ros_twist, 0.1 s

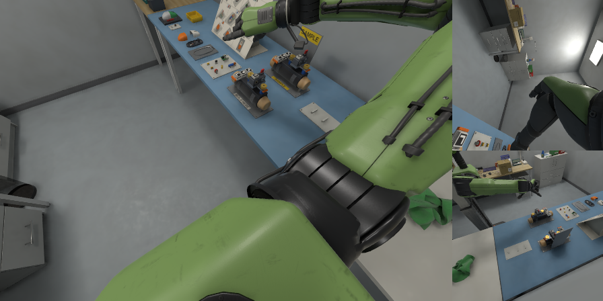R 567 -392 293, 76 -4 -65, 22 96 20, 70, tips 15 -13 123, 15 102 125, 6 44 75, -10 40 66. Base. Camera 105 -36 562, 40 -26 -88, -54 -84 0

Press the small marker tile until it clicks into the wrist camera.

finished: true
